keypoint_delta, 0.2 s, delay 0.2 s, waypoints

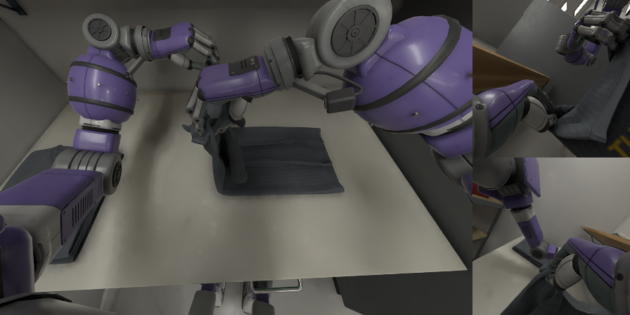R -48 216 198, -39 92 -2, -92 -39 -5, 2, tips 14 41 123, 20 59 126, 4 58 126, -13 51 121. L -63 216 413, 70 68 21, -71 69 14, 0, tips 17 -45 121, 21 -60 125, 4 -58 124, -12 -55 121. Base. Head 9 57. Camera 1275, 0 84 54, 100 0 0

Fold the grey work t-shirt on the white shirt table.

R500500500496499500504502500t505525488i500481492m501490495r500501501 L501499500498502500498502500t502480490i499517493m501506497r500500500 B500500500
